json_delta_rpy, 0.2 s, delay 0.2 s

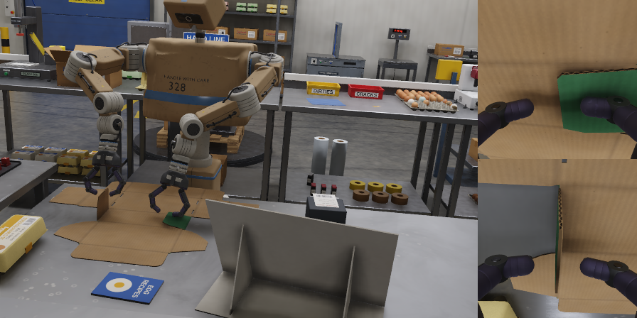R 506 -196 66, 34 2 -94, -4 100 0, 40, tips 0 -28 130, 0 28 131. L 485 9 14, 34 -15 -93, 2 99 -16, 40, tips 0 28 130, 0 -28 131. Base. Camera 1950 437 693, -95 -13 -30, -15 99 6

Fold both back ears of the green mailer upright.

{"left": {"grip": 0.33}}
